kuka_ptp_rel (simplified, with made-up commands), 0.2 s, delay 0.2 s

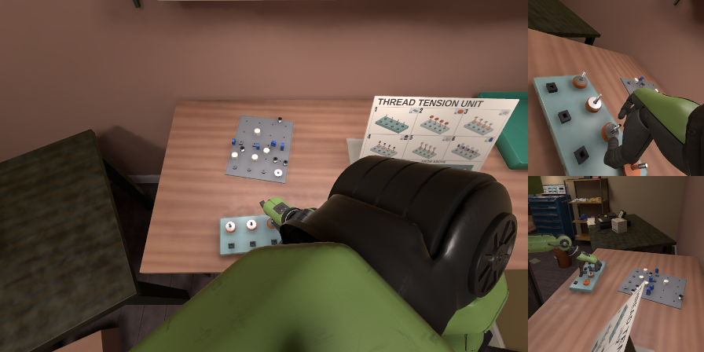R joints -40 13 121 -44 17, 260 -212 48, 0 0 -100, 100 -9 0, 23, tips 16 20 107, 16 73 107, 6 43 74, -10 40 66. Torso joints 849. Base. Head -40 62. Camera 99 -41 785, 36 -30 -88, -64 -77 0

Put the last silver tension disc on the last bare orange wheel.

PTP_REL {A1 4.24, A2 4.55, A3 -3.18, A4 -2.26, A5 8.25}
